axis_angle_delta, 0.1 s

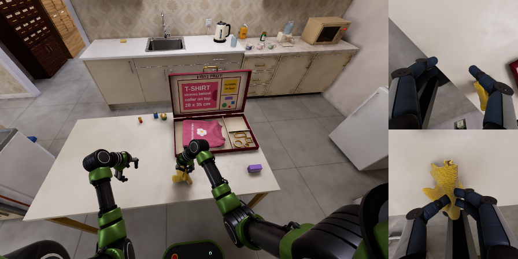R 516 1 122, 0 0 -100, -1 -100 0, 4, tips 0 -13 142, 12 8 144, -12 9 145. L 502 294 183, 0 0 -100, 76 -65 0, 59, tips 0 39 145, 12 -37 146, -12 -37 146. Base. Head -6 49. Camera 112 -7 937, 65 -7 -75, -10 -100 0

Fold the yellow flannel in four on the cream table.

right position: 0.1 0.6 1.5; rotation: 0.52 0.74 0.43 0.1; gripper: 0.0; thumb: 0.0 2.2 -1.2; index: 0.0 -1.5 -0.8; middle: 0.0 -2.0 -1.0
left position: 0.0 0.0 0.0; gripper: 5.9; thumb: 0.0 0.0 0.0; index: 0.0 0.0 0.0; middle: 0.0 0.0 0.0
base: 0.0 0.0 0.0
